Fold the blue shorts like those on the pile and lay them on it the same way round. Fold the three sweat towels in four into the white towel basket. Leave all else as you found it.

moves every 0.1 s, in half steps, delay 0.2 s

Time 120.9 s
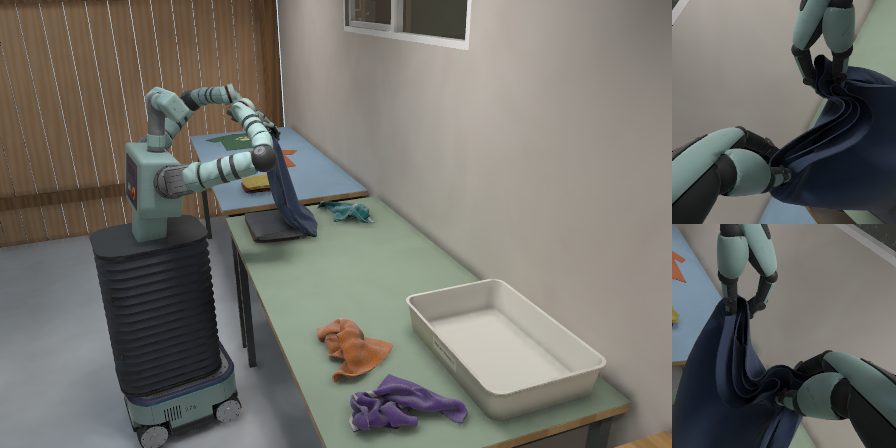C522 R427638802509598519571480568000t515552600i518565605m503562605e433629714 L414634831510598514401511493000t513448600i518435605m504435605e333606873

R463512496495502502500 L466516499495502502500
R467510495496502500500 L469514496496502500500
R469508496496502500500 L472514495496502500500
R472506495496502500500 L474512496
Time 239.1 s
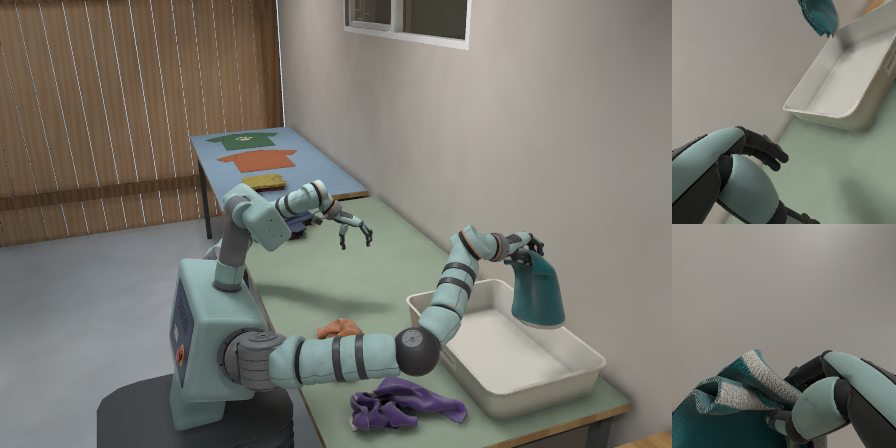C522 R612648549557579524573438530007t513532604i520551606m503552606e534657473 L511678639514599501401514498062t513498605i518424605m503423605e423672667

hold
hold
R498498499
R504502500
R513508499
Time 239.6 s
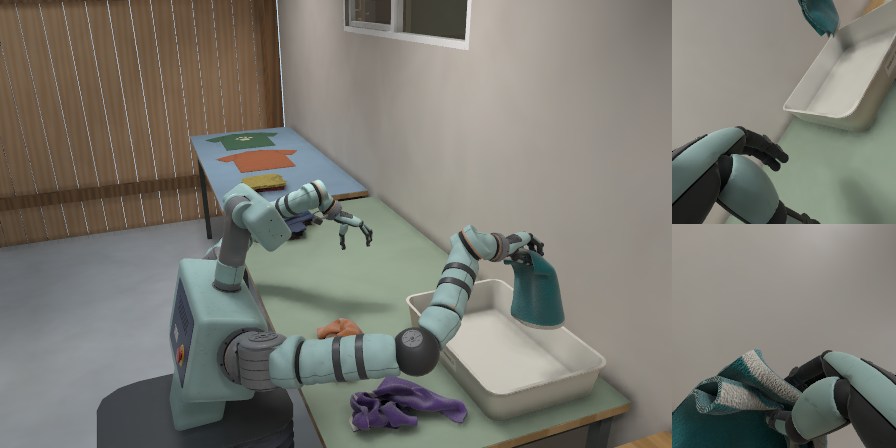C522 R612648549557579524573438530007t513532604i520551606m503552606e534657473 L511678639514599501401514498062t513498605i518424605m503423605e423672667

R517512500501502498500
R517516500
R517518500501502498500
R519518501
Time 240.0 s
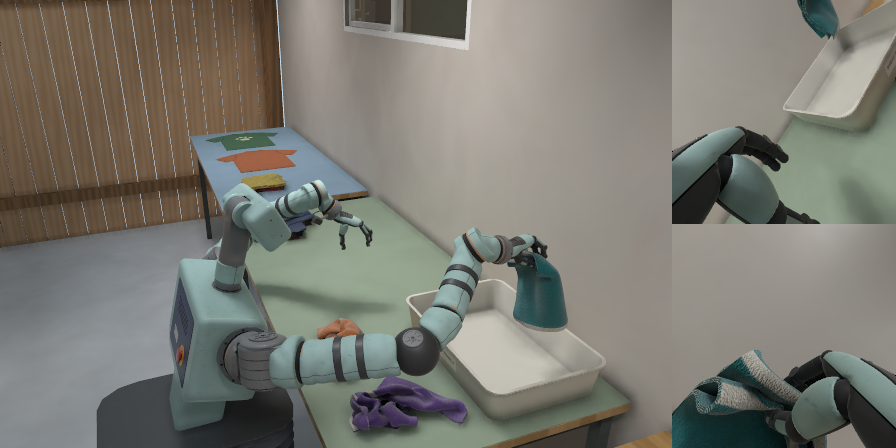C522 R615650550557578524573438529007t513532604i520551606m503552606e534658474 L511678639514599501401514498062t513498605i518424605m503423605e423672667

R519520501502502496500
R520522499
R519524501
R518526503501502498500
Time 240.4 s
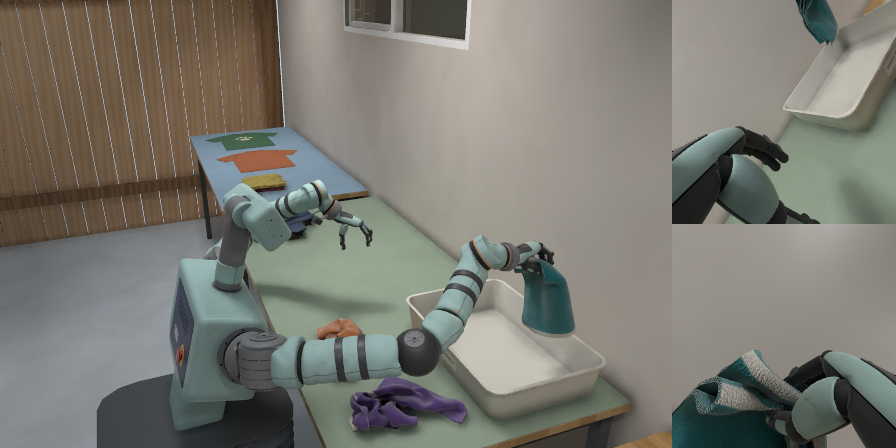C522 R620655550559578523572437528007t512532604i520551606m503552606e535661477 L511678639514599501401514498062t513498605i518424605m503423605e423672667

R517526500
R513528501502502496500
R511532500
R512534498501502498500m501487494
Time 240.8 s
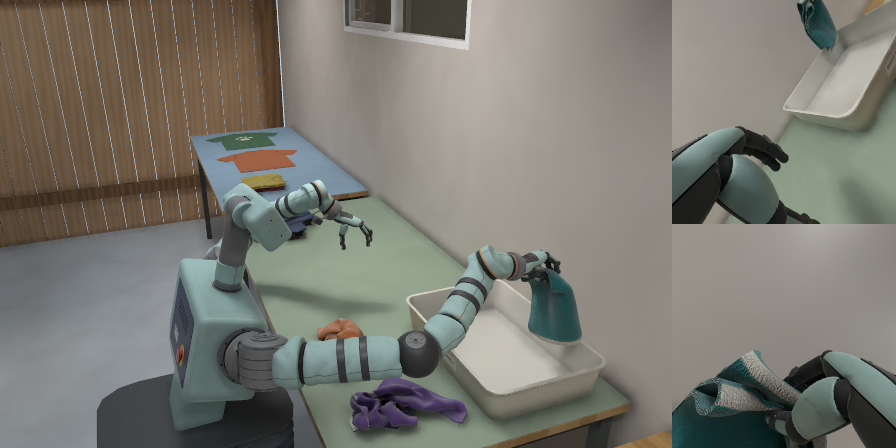C522 R624662551559577523572437527007t512532604i520551606m503552606e535664480 L511678639514599501401514498062t513498605i518424605m503423605e423672667

R509536499
R508540501
R509542499
R506544500
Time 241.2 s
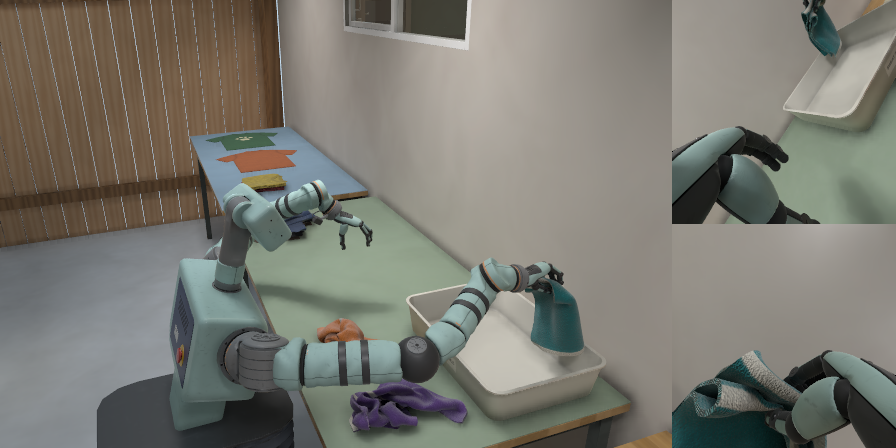C522 R627670552560577522572436526007t512532603i520551606m504552606e536668481 L511678639514599501401514498062t513498605i518424605m503423605e423672667

R503544499e501520509
R501540498500502500500e499516508
R495534496498502504500
R487532495498500506500
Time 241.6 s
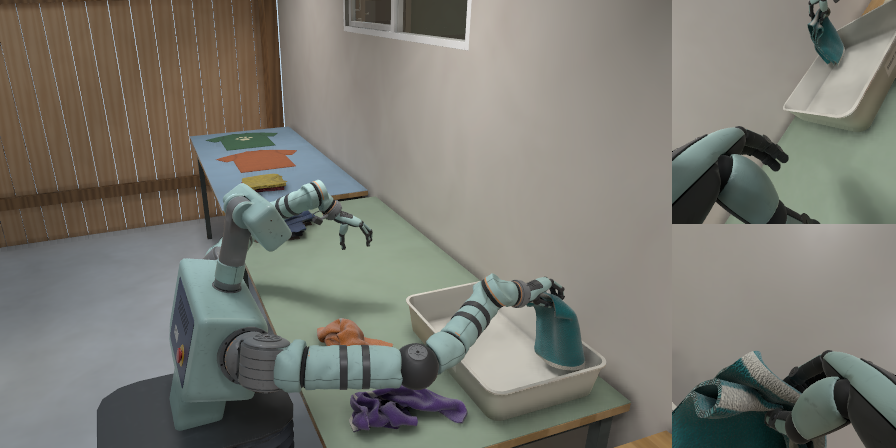C522 R630681552560577522572436526007t513532604i520551606m504552606e536673482 L511678639514599501401514498062t513498605i518424605m503423605e423672667

R475530492499500508500
R466528488497500512500
R463526485495500511500
R461526484495500511500
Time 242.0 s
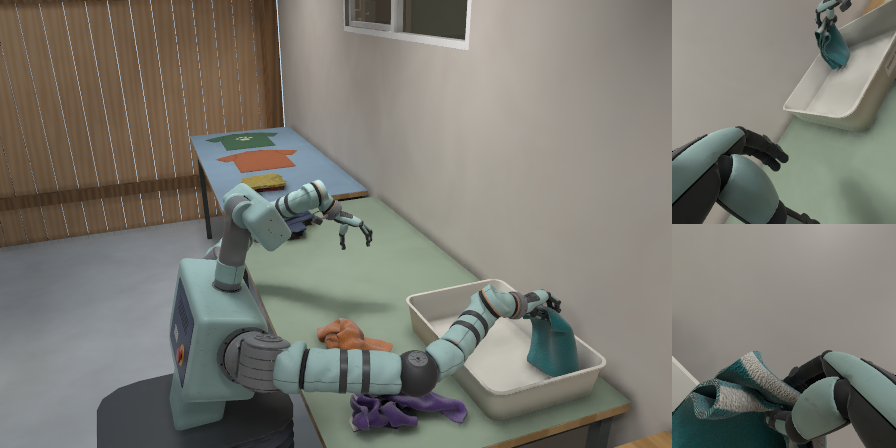C522 R627689551557579520575439526007t513532604i520551606m504552606e535677480 L511678639514599501401514498062t513498605i518424605m503423605e423672667

R464528488496500516500
R468526489496500516500
R470526490494498515500
R470526490494498515500
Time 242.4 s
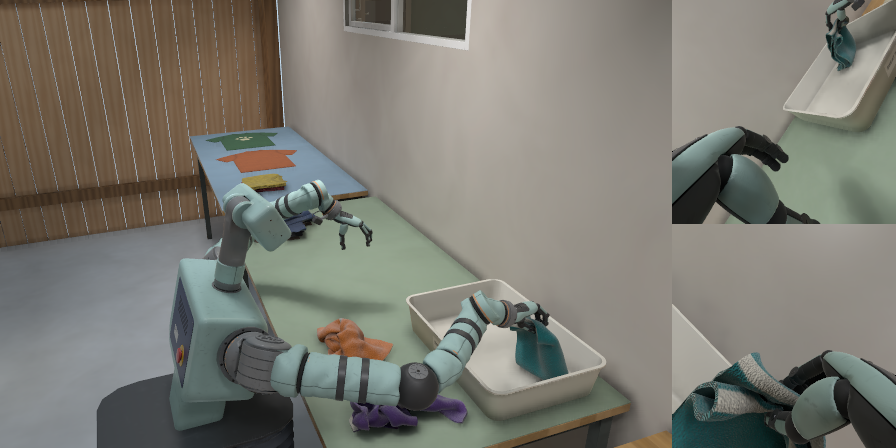C522 R619696548549585517581448528007t513532604i520551606m504552606e535679474 L510678639514599501401514498062t513498605i518424605m503423605e423672667

R470526490496500516500
R471526491496500516500i497478490e500496496
R476526490495500517500t504529485
R476526490493500517500
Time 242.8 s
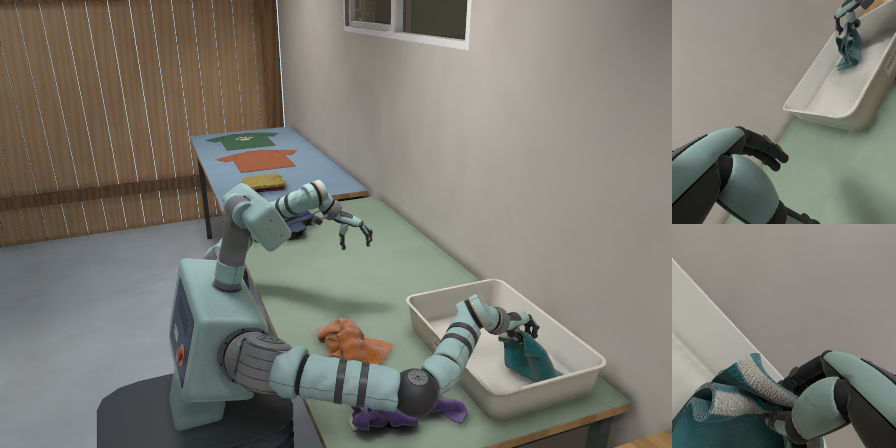C522 R612703546539591514586458530007t513531604i520550606m504551606e534680470 L511678639514599501401514498062t513498605i518424605m503423605e423672667

R478526491493500517500
R479526494495500517500
R479524494496500516500
R480522492495500513500
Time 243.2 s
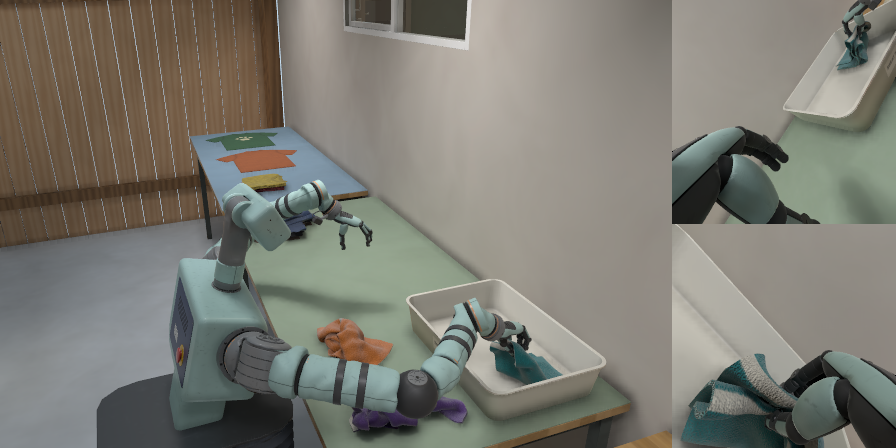C522 R607710544527596510590471532007t511530604i517550606m504550605e534679469 L511678639514599501401514498062t513498605i518424605m503423605e423672667

R481520492495500513500
R484520496497500514500i500478490
R486518497497500514500
R487516495495500513500
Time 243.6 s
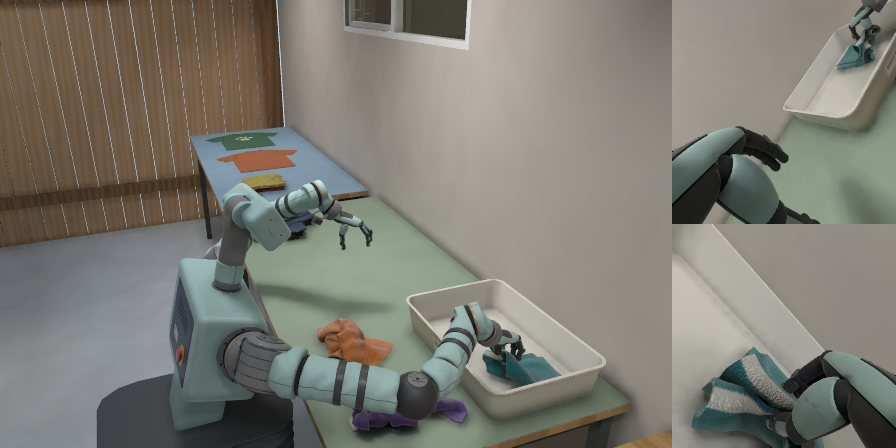C522 R603716543517598506593482533007t511530604i517549606m504550605e533680469 L511678639514599501401514498062t513498605i518424605m503423605e423672667

R487514495495500511500
R489510495496500509500t506531484
R493504497
hold
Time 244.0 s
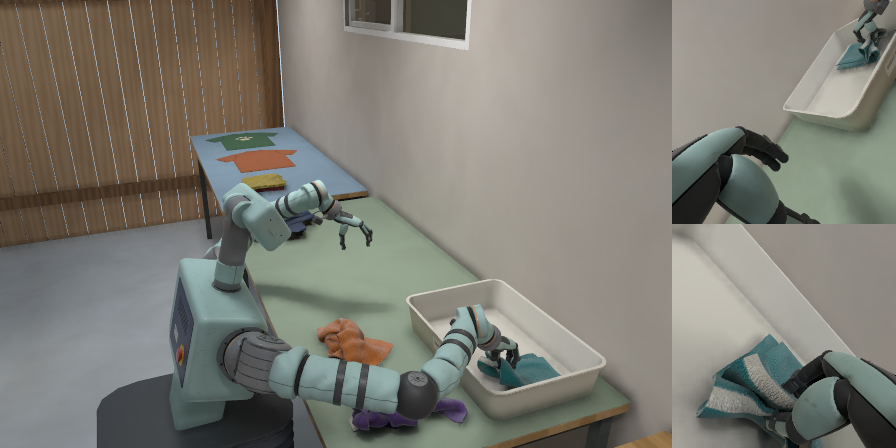C522 R600721542507600503594492534007t511529604i517549606m504549604e534681470 L511678639514599501401514498062t513498605i518424605m503423605e423672667

R498498499
hold
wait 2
R493500497
R489502495
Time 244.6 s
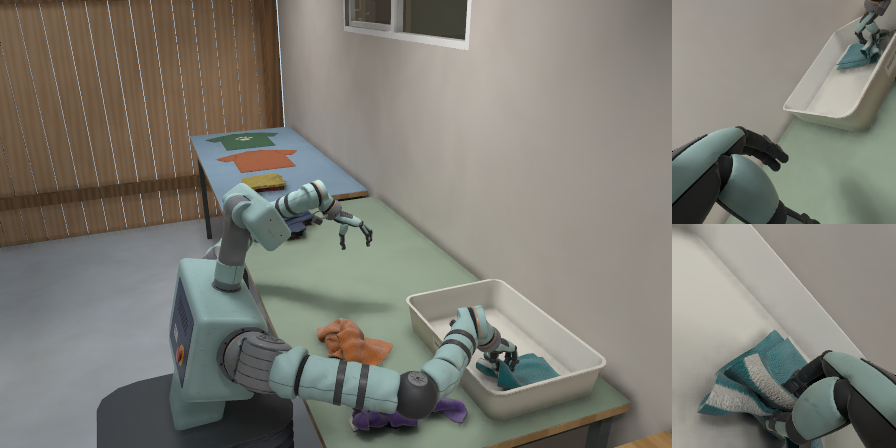C522 R599722542505600502594495534007t511529605i517548605m504549604e534681470 L511678639514599501401514498062t513498605i518424605m503423605e423672667

R485504494
R483504493501502503500
R485504494
R487504495
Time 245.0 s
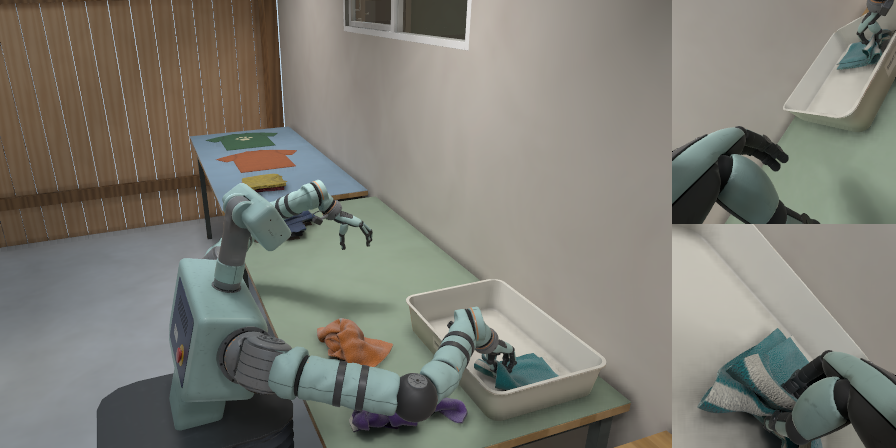C522 R597723541505600502594494534007t511529605i517548605m504549604e533681468 L511678639514599501401514498062t513498605i518424605m503423605e423672667

hold
R496498498
hold
hold
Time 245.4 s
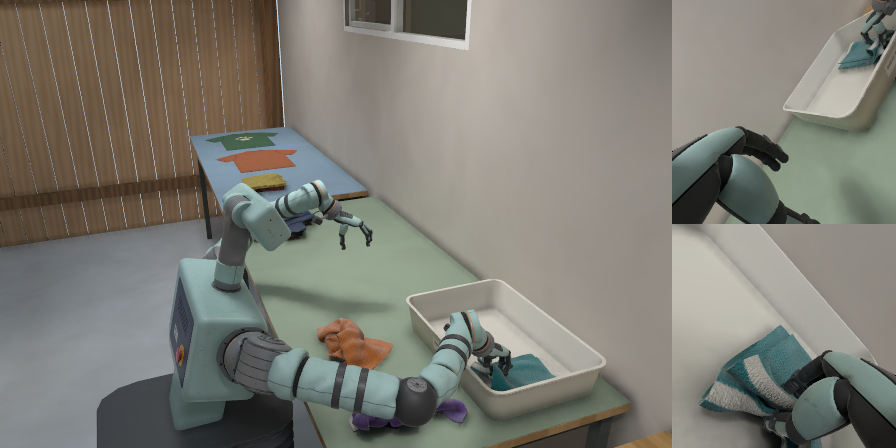C522 R595724540504600502594495533007t511529605i517548605m504549604e533682467 L511678639514599501401514498062t513498605i518424605m503423605e423672667

R496496498t505527488i500483493m500493498
R494496498t503506498i501502500m499508501
R493496497t502479501i501523501m499524502
R493496497t502470500i500528500m500528501
R494496498t501467498i500529498m500524499
R494496498t500481498i500517498
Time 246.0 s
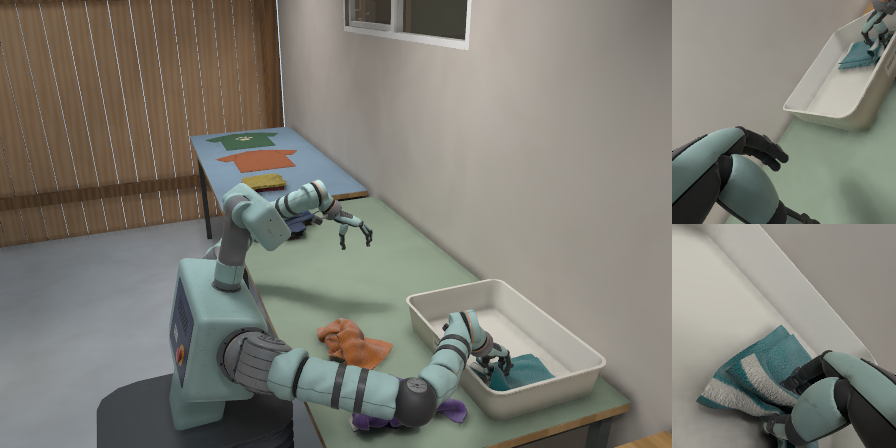C522 R594724540504600502594495533026t512522605i518559607m503562606e533682466 L511678639514599501401514498062t513498605i518424605m503423605e423672667

R494496498t500493499i500507499m500505499
R495496496i500501500
R493496495t500501500i500499500
R493496497i500499500
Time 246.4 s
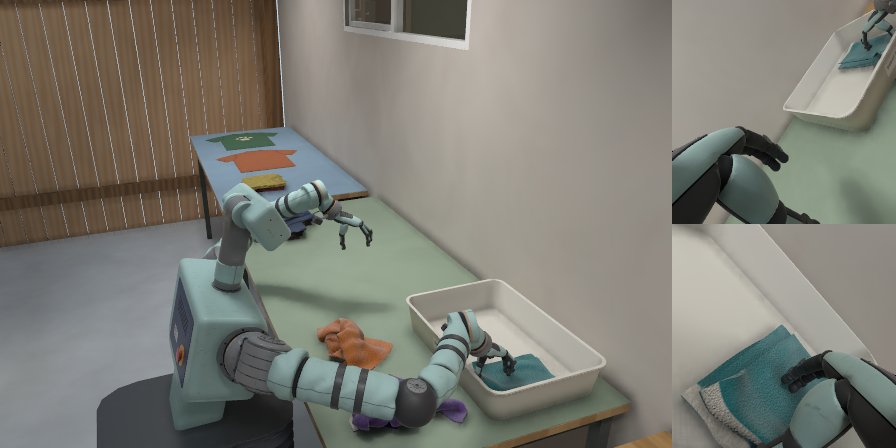C522 R593724540504600502594495533071t513497604i518581605m503580605e533682466 L511678639514599501401514498062t513498605i518424605m503423605e423672667

Rt500501500
R494496498
R494496498
R494496498
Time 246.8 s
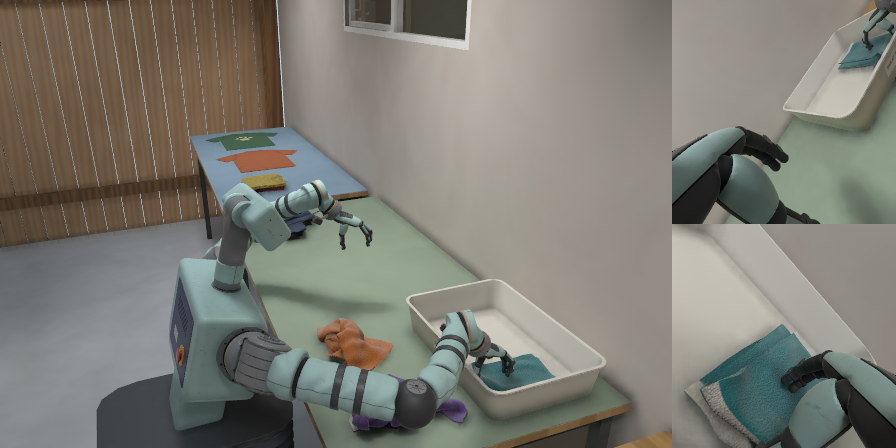C522 R593724540504600502594495533069t513498604i518580605m503580605e532681465 L511678639514599501401514498062t513498605i518424605m503423605e423672667

R493496497
hold
R496496498
hold
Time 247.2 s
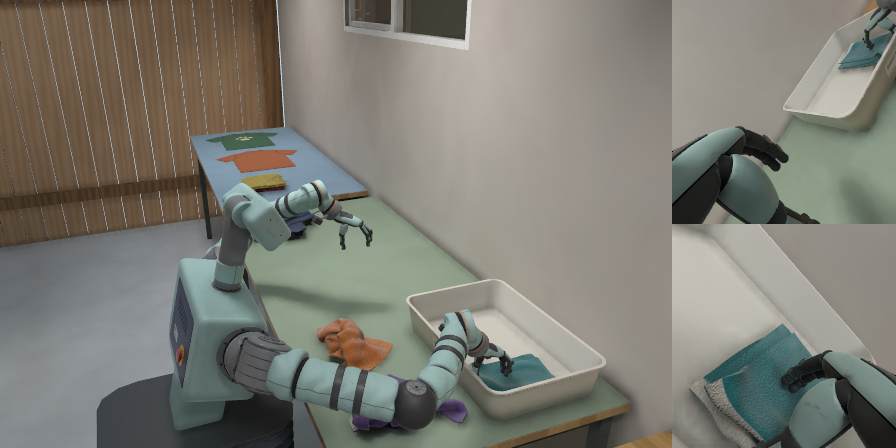C522 R591723539504600502594495533069t513499604i518580605m503580605e532681464 L511678639514599501401514498062t513498605i518424605m503423605e423672667

hold
R498494499
R498482499
R496468498
R497458497
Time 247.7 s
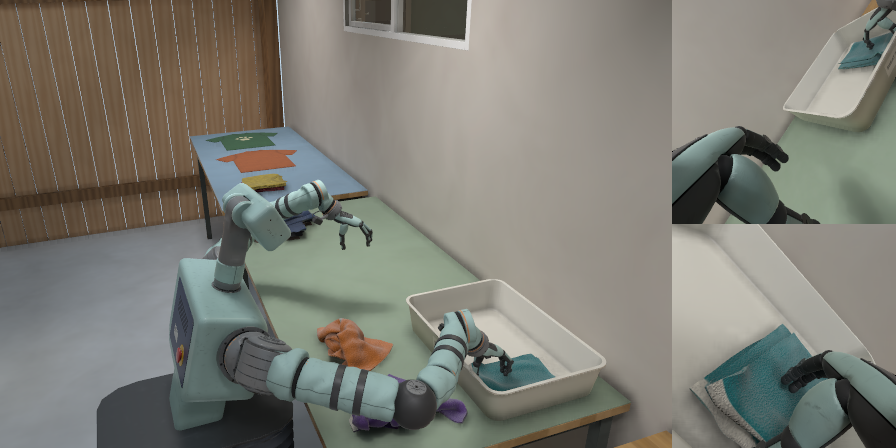C522 R591723539504600502594496533069t513499604i518580605m503580605e532681464 L511678639514599501401514498062t513498605i518424605m503423605e423672667

R499450497
R498446499
R496442500
R493442501499500497500
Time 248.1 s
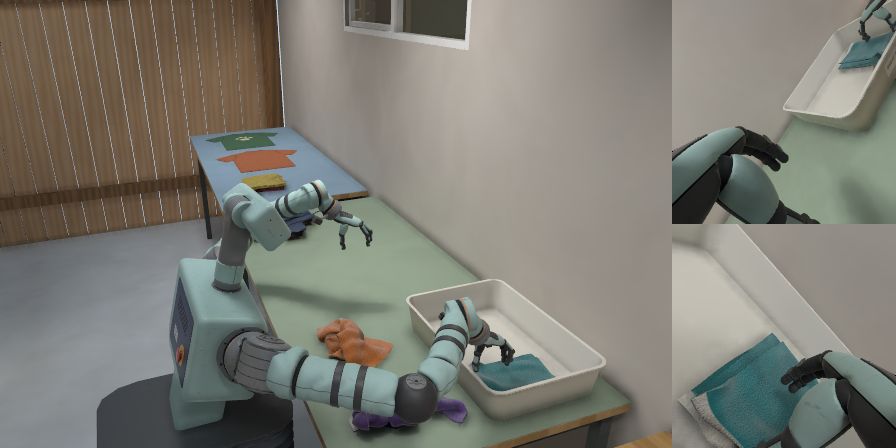C522 R591714539504600502594495533069t513499604i518580605m503580605e533677464 L511678639514599501401514498062t513498605i518424605m503423605e423672667

R493442501
R491444501
R490450503500498500500
R492456503
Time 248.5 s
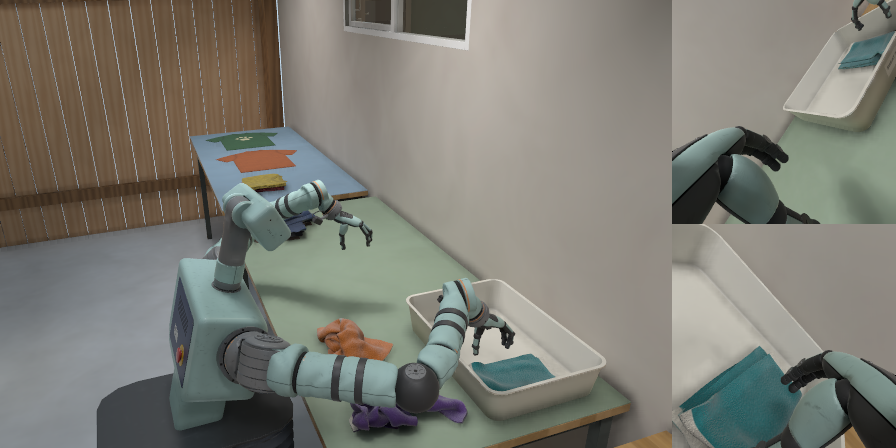C522 R590701540505600502594494533069t513499604i518580605m503580605e533672464 L511678639514599501401514498062t513498605i518424605m503423605e423672667

R493464501
R494478500
hold
hold
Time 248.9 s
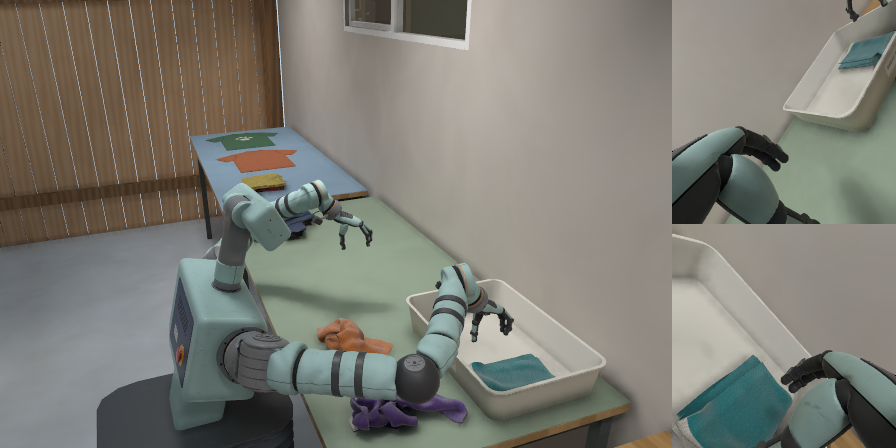C522 R589693540505600502594494534069t513499604i518580605m503580605e533667465 L511678639514599501401514498062t513498605i518424605m503423605e423672667

hold
R498490499e500492504 L496490498e501488498
R496474498e496480505 L494474498501500498500e487458499
R495456496501500498500e491472507 L493458497e483436495
R493444495e487466510 L493446497e486430492
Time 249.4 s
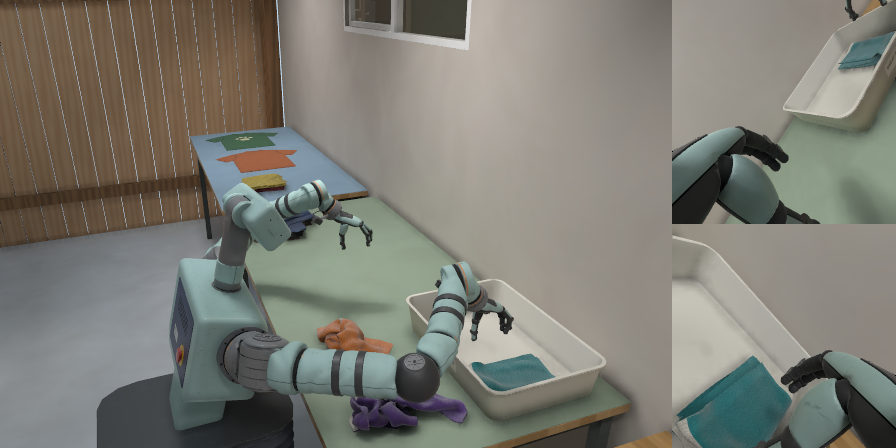C522 R589692541505600502594494534069t513499604i518580605m503580605e533666465 L511677639514599501401514498062t513498605i518424605m503423605e422671667

R494446498e488464514 L495446496e493436491
R498458499e490468515 L499458497e497452492
R500468500e488472513 L502466501e499460493
R503468499e488470513 L502466501e499460493
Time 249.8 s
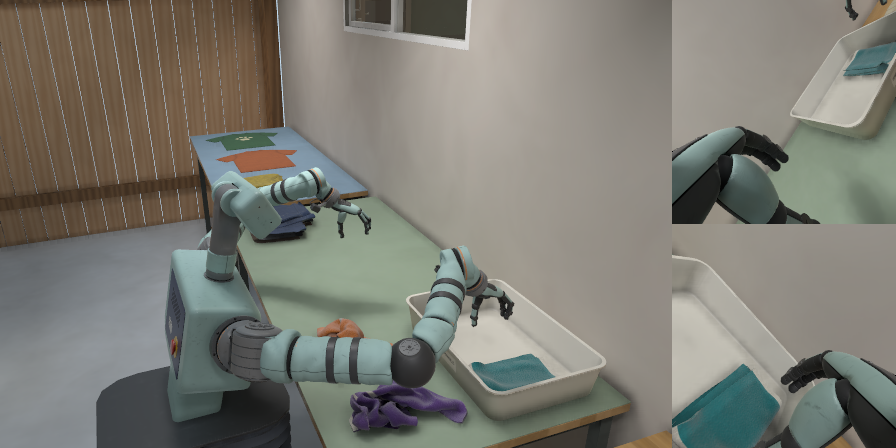C522 R588681540506600502594493534069t513499604i518580605m503580605e531658466 L509666639514599501401515498062t513498605i518424605m503423605e418655665

R501464498e488468513 L500462500e499456493
R496466498e490472515 L499464497e499458493
R499474497e488478514 L499472497500500500500e499462493
R500490500e493488517 L502488501e502474496
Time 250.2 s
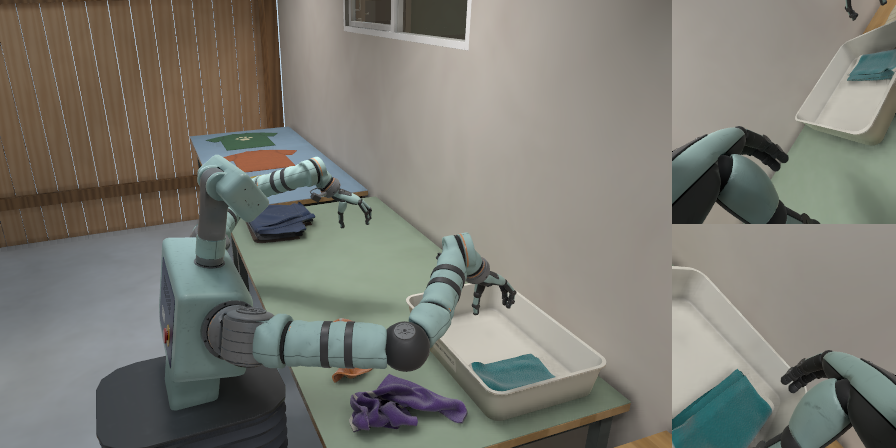C522 R589673540506600502594494534069t513499604i518580605m503580605e528650468 L510659639514599501401514498062t513498605i518424605m503423605e416645664

R500500500499500502500e497504512
hold
L501496498
L499494497500500500500
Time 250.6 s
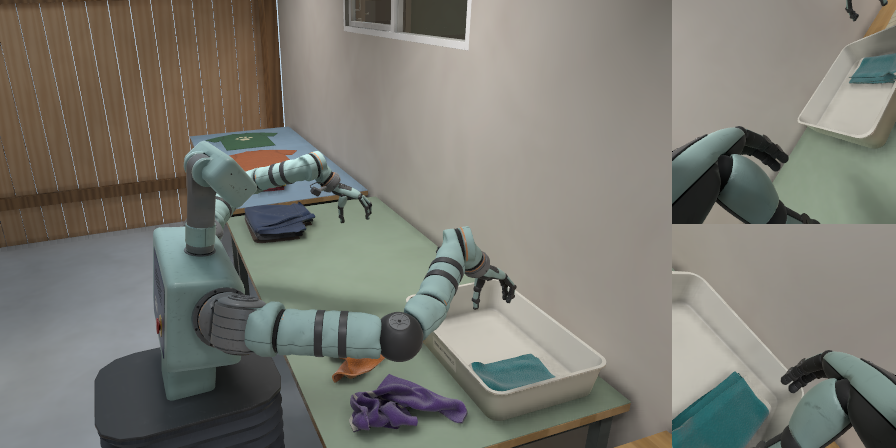C522 R588671540505600502594495534069t513499604i518580605m503580605e526647470 L510656639514599501401514498062t513498605i518424605m503423605e415639663

hold
B499503497
B495512490
L496496500 B491523480
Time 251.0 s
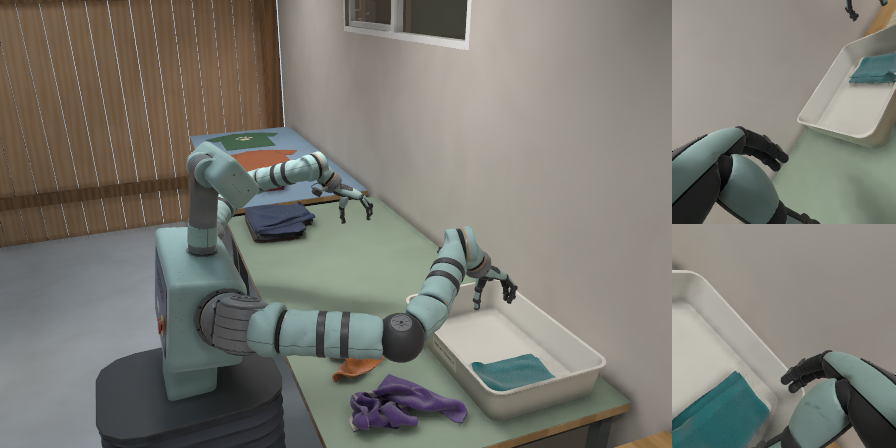C522 R589671540505600501594495534069t513499604i518580605m503580605e526648470 L511656639514599501401514498062t513498605i518424605m503423605e416639663

B487534470
R490490509 B483543463
B481550457
B480556452
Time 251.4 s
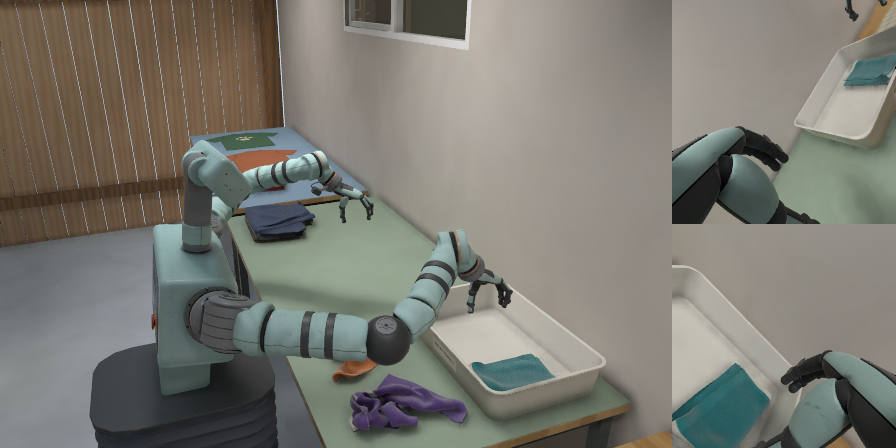C522 R583671536505600502596495528069t513499604i518580605m503580605e516647471 L511656639514599501401514504062t513498605i518424605m503423605e416639670

B479559449
B478558449
B479556451
B481552455
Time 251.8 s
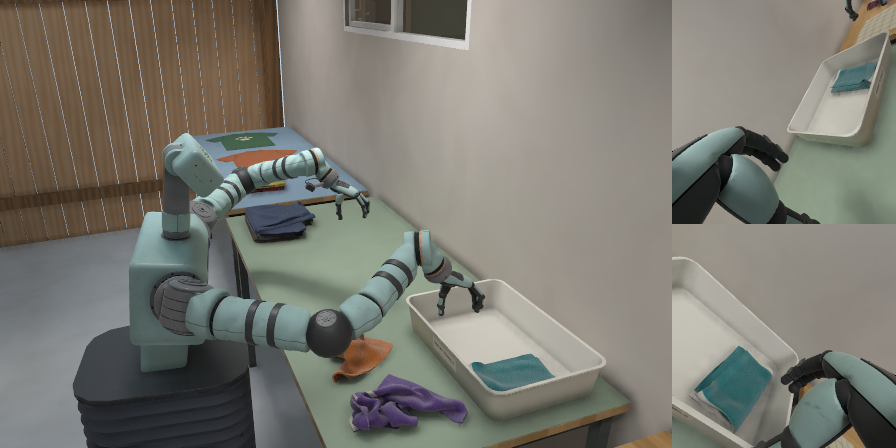C522 R565671532505600501599495514069t513499604i518580605m503580605e490648476 L508656644514599498403514518062t513498605i518424605m503423605e420639687

B483545461
B486536469
B490526477
B495515487
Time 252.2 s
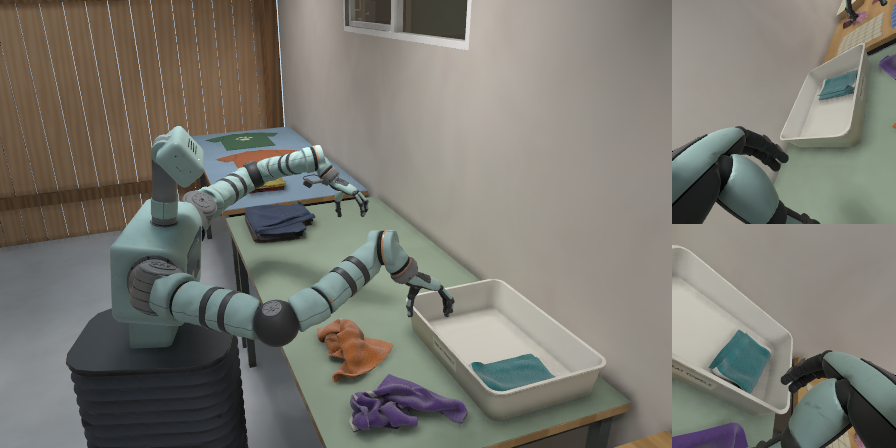C522 R548670530505600499600495500069t513499604i518580605m503580605e466648484 L507656649513599496406514531062t513498605i518424605m503423605e427639703

hold
hold
hold
hold
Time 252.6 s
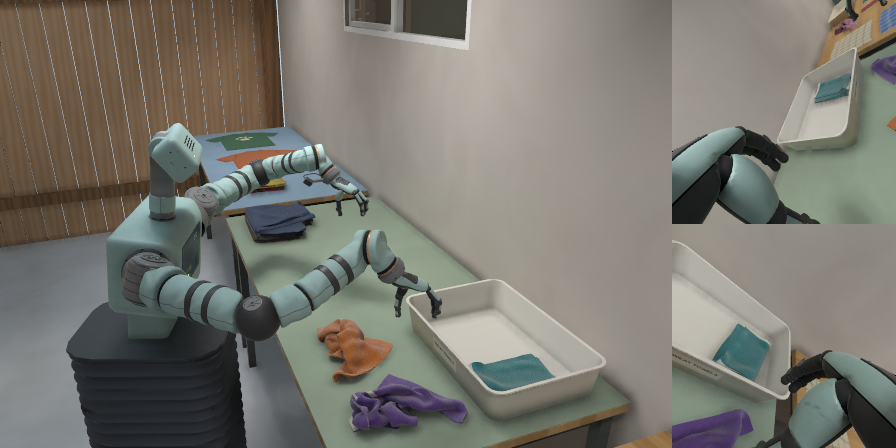C522 R543671529505600499600495495069t513499604i518580605m503580605e458648488 L508656650513599495408514536062t513498605i518424605m503423605e430639708

hold
hold
hold
hold
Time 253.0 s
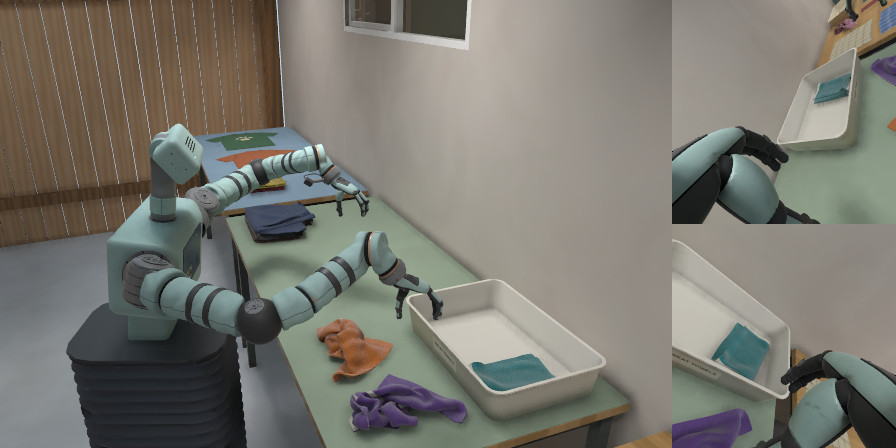C522 R543671528505600499600495496069t513499604i518580605m503580605e458648488 L508656649513599496408514536062t513498605i518424605m503423605e429639708

hold
hold
R485498505500502500500t500505500i500495500m500495500 L502500484t500498500i500501500m500502500
R473498508i500496500m500498500 L508506469501500503500t500496500i500504500
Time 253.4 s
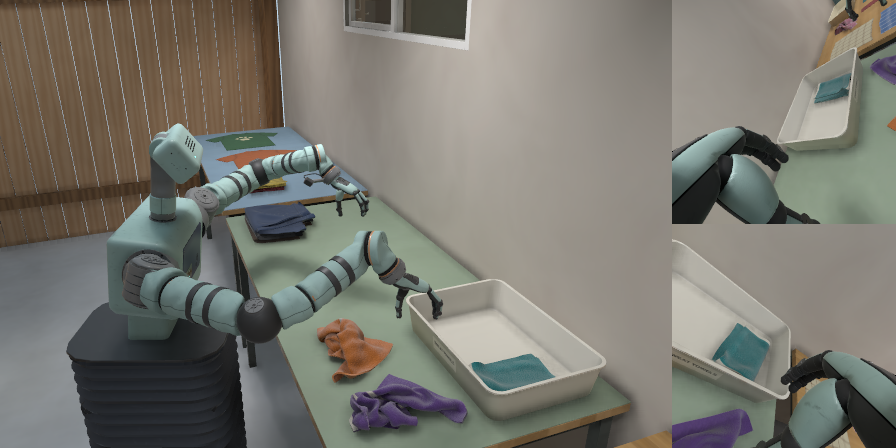C522 R543671529505600499600495496069t513499604i518580605m503580605e458648488 L508656650513599496408514536062t513498605i518424605m503423605e429639708

R467500508500502500500t500515501i500490501m500495500 L512510460t500500499i500501500m500501500
R464502509500504500500t500501500i500499500m500499500 L514512456t500497500i500503500m500502500
R461504512t500510500i500493500m500495500 L515514452501498503500t500501500i500499500m500500501
R460506514501504503500t500495499i500502499m500499500 L514516450m500499500
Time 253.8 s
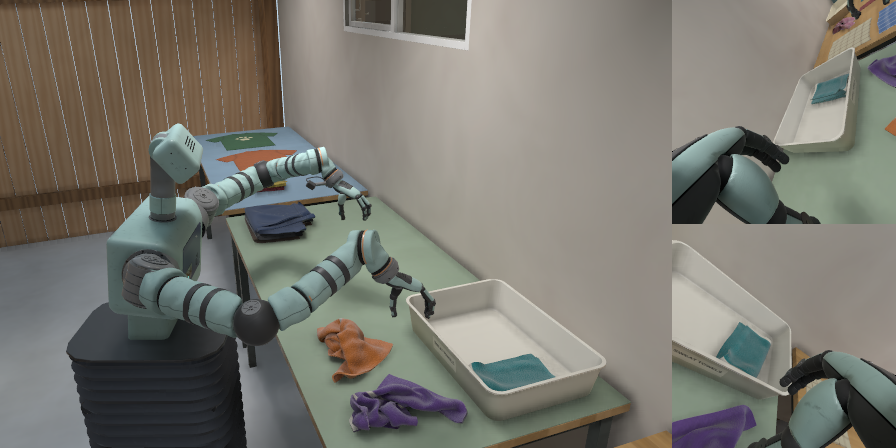C522 R539671530505600499600495494060t513504605i517575605m503577605e457648485 L510658644512599496407512536058t513496605i518426605m503425605e434641705

R457508515501506503500i500502500 L515518446501500503500m500499500
R457508515500506500500t500494500 L516522444501500503500
R456512517500506500500 L517526442501500503500
R455514516501506503500 L517528442501500503500
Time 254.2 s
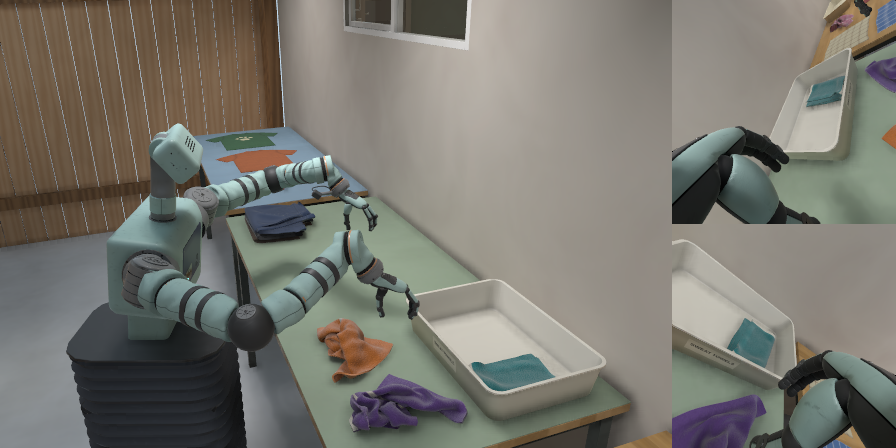C522 R530673533505600499599495490055t513506604i518573605m504574605e455648482 L514662633509600497407510535059t513497605i518425605m503425605e443643697

R455516514501504503500 L517530442501498503500
R456516517499504502500 L516532444501498503500
R458518518499506502500 L514534443501500503500
R461520517502506501500 L514536445501500503500
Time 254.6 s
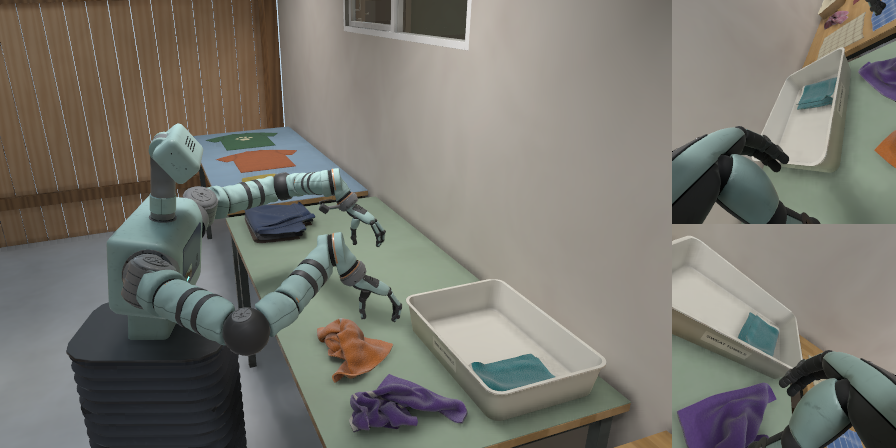C522 R520677537505600499599495486059t513503605i518575605m504575605e453649479 L519669620506600498406507534059t513497605i518425605m503425605e452646688

R461520517502506501500 L515538448501500503500
R464522515499506502500 L515538448501500503500
R466524514499506502500 L511542451501500503500
R466528514501506503500 L511544453499500502500
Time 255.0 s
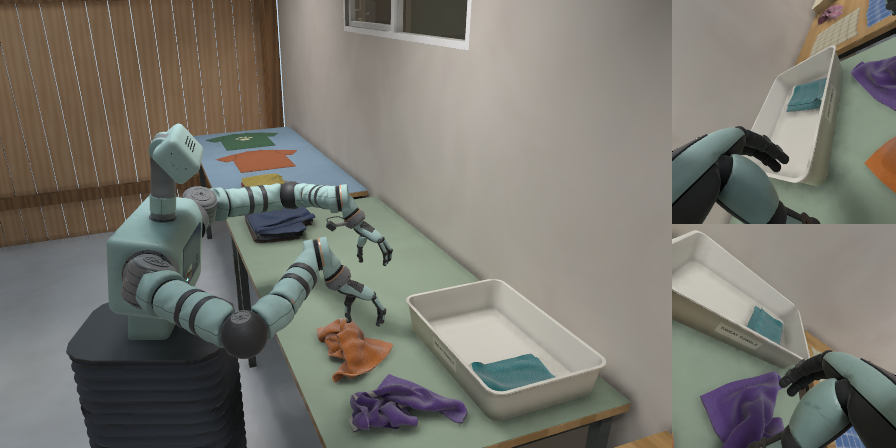C522 R512682540504600500598496482059t513503605i518575605m504575605e452650478 L523678608503600499406503534059t513497605i518425605m503425605e459651677

R468530515501506503500 L512546455499500502500
R471532514501506503500 L511546457501500503500
R472534515501506503500 L508548460
R475536514499506502500 L506548464500500500500
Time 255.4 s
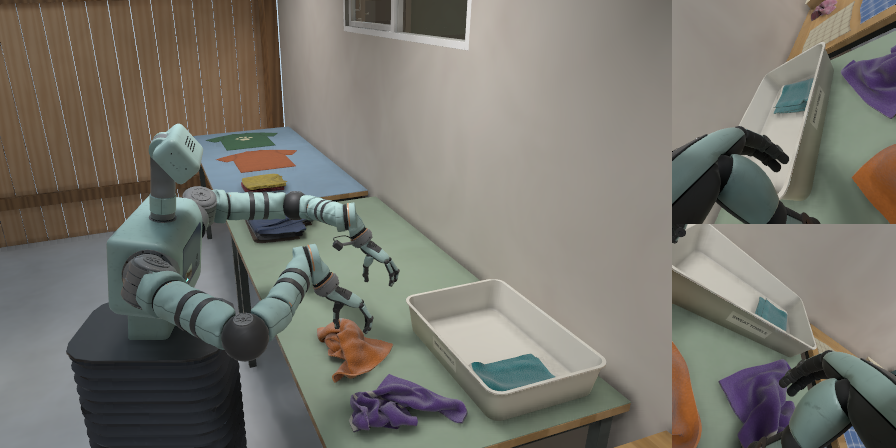C522 R505689543503600500597497477059t513503605i518575605m504575605e452652479 L526688597501600500406501534059t513497605i518425605m503425605e463656667

R478534513499504502500 L505546465499500502500
R480532511501504503500 L504544469501500503500
R482532508501504503500 L504542474
R484530507500504500500 L503538476500500500500
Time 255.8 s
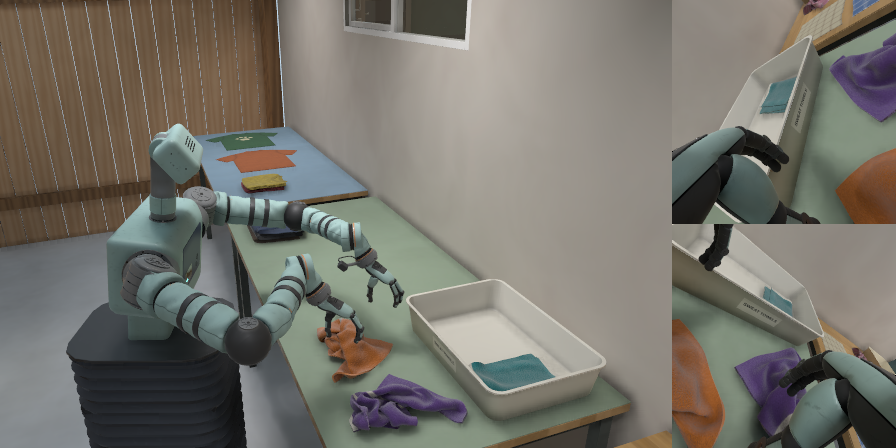C522 R499697546501600500596499473059t513503605i518575605m504575605e453655481 L528700588498600500406498534059t513497605i518425605m503425605e464661657

R485526509500504500500 L502534479
R488522508 L500528483500500500500
R492510503500502500500 L499514491
L499502497500500500500
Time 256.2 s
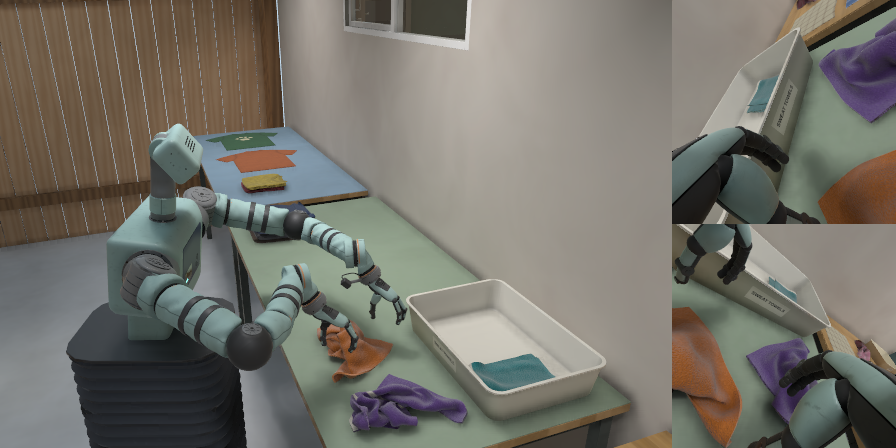C522 R496705548501600500595500470059t513503605i518575605m504575605e453659482 L530709583497600501406497534059t513497605i518425605m503425605e464666650

hold
L497496503
R499498502
hold
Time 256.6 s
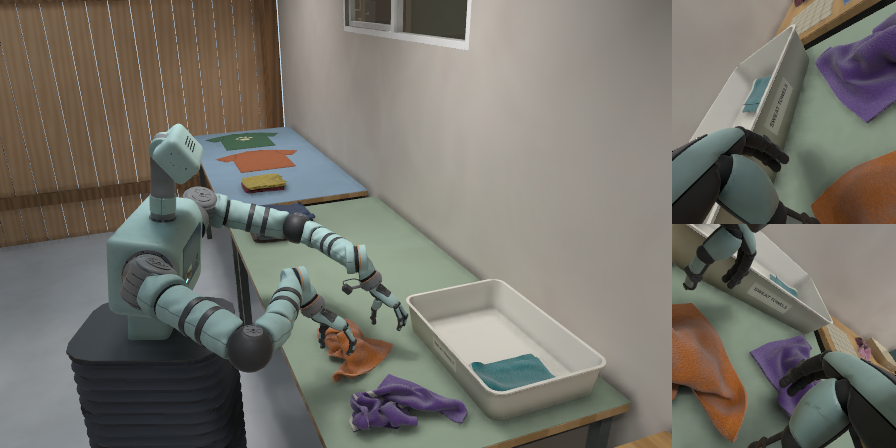C522 R495707548500600500595500469059t513503605i518575605m504575605e453660483 L530712581497600502406497534059t513497605i518425605m503425605e464666648

R500504500500504500500 L497502501500502500500
R503512499500508500500 L496510498500506500500
R507516499500512500500 L496516498500508500500
R510520497500514500500 L496520498499508502500
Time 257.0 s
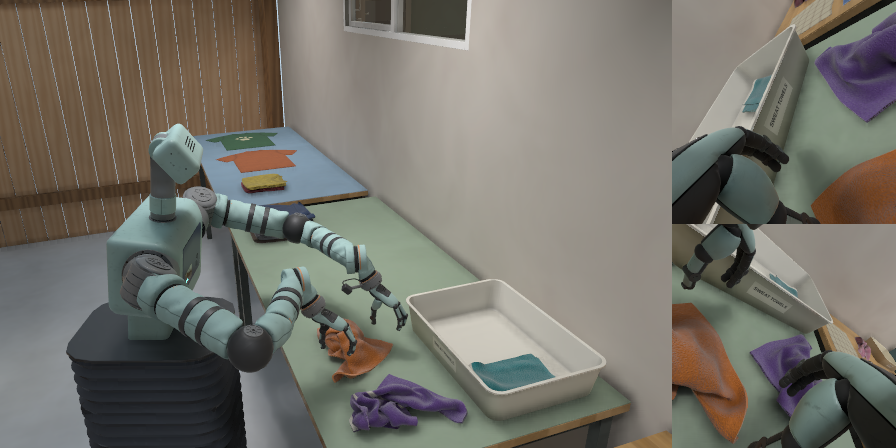C522 R496707548500600500595500468059t513503605i518575605m504575605e453661483 L530712581497600502406497535059t513497605i518425605m503425605e464667649

R507524499500514500500 L496522498499508502500
R505526498500516500500 L497522497500510500500
R505528498498518499500 L496524498500512500500
R503528499498516499500 L496524500500510500500
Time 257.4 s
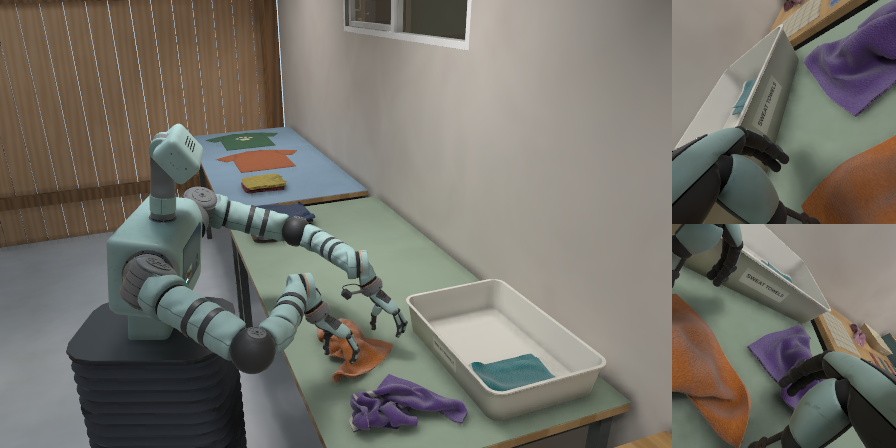C522 R498713547500600500591500459059t513503605i518575605m504575605e454664485 L530717581496600502409496540059t513497605i518425605m503425605e464669648

R500530500500512500500 L497524501
R497530501500508500500 L497524501
R497528501500504500500 L497522501
R497528501500502500500 L497520501
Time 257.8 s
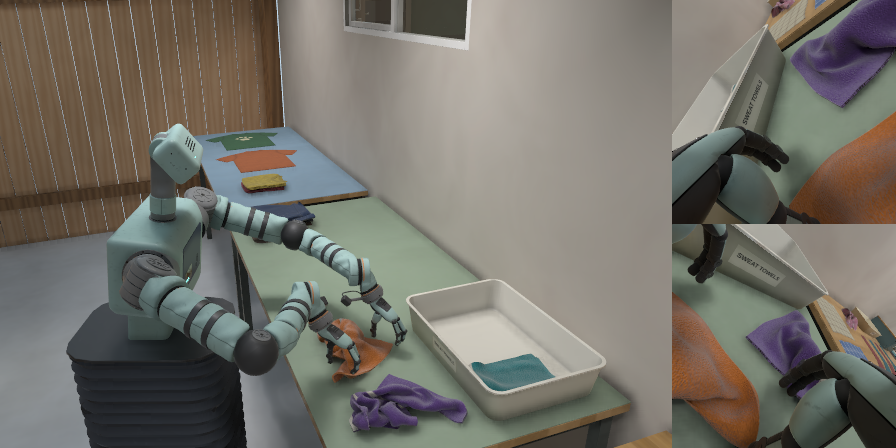C522 R499720547500600500585500448059t513503605i518575605m504575605e455667488 L530723580496600502412496547059t513497605i518425605m503425605e463672647

R497524501 L497516501
R497518501 L497512501
R497508501
hold
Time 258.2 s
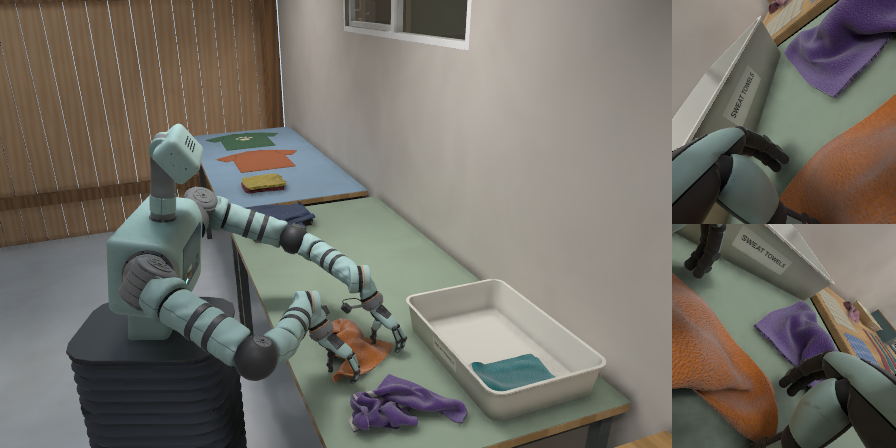C522 R499727547499600500584500446059t513503605i518575605m504575605e454671490 L530729580496600502412495546059t513497605i518425605m503425605e462675646

hold
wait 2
L497498503
R498496504
L497496503
